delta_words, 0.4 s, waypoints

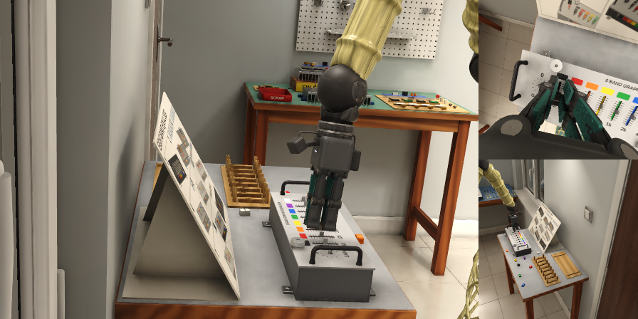R 175 412 1096, -8 98 -17, -8 16 98, 13. Camera 517, 2 28 96, 100 -7 0

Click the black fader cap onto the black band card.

R down 10 away 1 ccw 1 close 13
